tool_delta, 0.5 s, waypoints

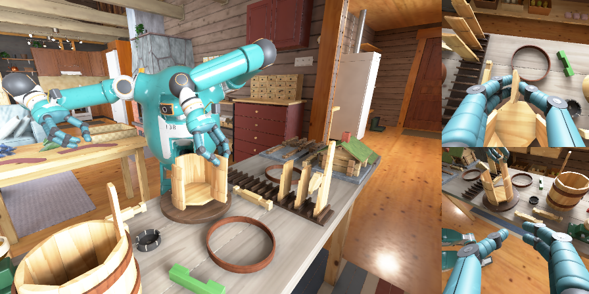R -411 156 564, 74 64 -21, -27 0 -96, 23, tips 0 -20 146, 12 19 147, -12 20 147. L -8 201 507, 44 81 -39, -66 0 -75, 5, tips 0 11 144, 12 -10 146, -12 -11 146. Base. Camera 364, 0 31 95, 100 1 0

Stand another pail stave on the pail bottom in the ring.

R500500500500500500501t500500500i500501500m500500500 L480541492526501465495t500472483i500523488m500523488 B500500500
